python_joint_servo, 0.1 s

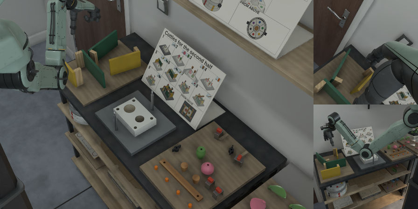R joints -38 38 101 -23 -108 24, 625 344 321, 0 0 -100, 100 0 0, 115, tips 19 -13 147, 30 124 149, 8 126 150, -13 48 80. Torso joints 764. Camera -315 -942 1434, 51 46 -73, 67 -75 0
arm.servo_j([-0.655, 0.671, 1.771, -0.394, -1.878, 0.424])
arm.gripper.move(0.115)
arm.move_thumb(0.019, -0.013, 0.147)
arm.move_index(0.030, 0.124, 0.149)
arm.move_middle(0.008, 0.126, 0.150)
arm.move_ring(-0.013, 0.048, 0.080)
torso.move(0.764)

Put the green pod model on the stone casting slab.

arm.servo_j([-0.591, 0.603, 1.868, -0.368, -1.893, 0.382])
arm.gripper.move(0.104)
arm.move_thumb(0.019, -0.004, 0.149)
arm.move_index(0.030, 0.114, 0.150)
arm.move_middle(0.008, 0.117, 0.150)
